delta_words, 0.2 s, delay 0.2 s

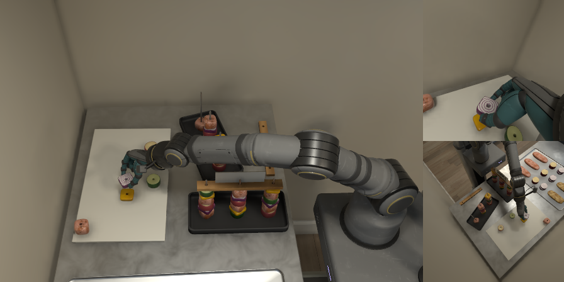R -209 966 727, -43 86 -26, -53 -1 85, 20, tips 13 16 105, 12 60 105, 6 37 55. Base. Camera 1055, 1 75 66, 100 -1 0

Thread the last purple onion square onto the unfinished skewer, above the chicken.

R right 67 up 45 away 91 ccw 4 close 15t501515497i502485497m500501497 B500500500
